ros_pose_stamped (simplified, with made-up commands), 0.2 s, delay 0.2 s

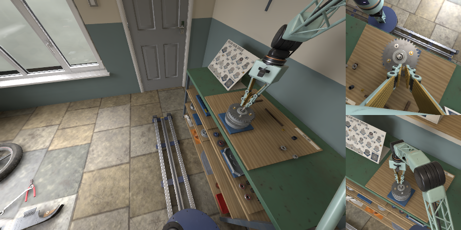R 683 416 149, -16 -6 -99, 10 99 -8, 13. Camera 25 272 647, 38 52 -77, 81 -59 0
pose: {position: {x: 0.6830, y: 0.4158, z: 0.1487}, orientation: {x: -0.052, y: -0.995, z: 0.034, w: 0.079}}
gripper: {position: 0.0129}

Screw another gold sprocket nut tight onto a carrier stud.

pose: {position: {x: 0.6830, y: 0.4158, z: 0.1487}, orientation: {x: -0.367, y: -0.926, z: 0.060, w: 0.063}}
gripper: {position: 0.0113}
